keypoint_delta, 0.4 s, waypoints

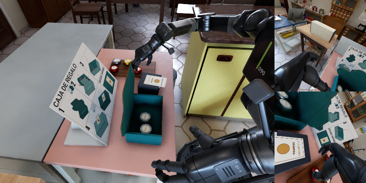R 14 575 766, -14 96 24, -87 -1 -49, 64, tips 15 7 124, 24 87 126, 6 86 125, -10 40 66, -22 40 59. L 79 351 171, -35 68 64, 75 -21 63, 96, tips 15 12 123, 21 -106 124, 4 -106 125, -13 -107 122, -28 -104 102. Base. Camera 687, -1 71 70, 100 2 0

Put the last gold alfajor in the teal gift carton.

R419514634483496517490497491t500499500i500500500m500500500r500500500l500500499 L499500500 B500500500
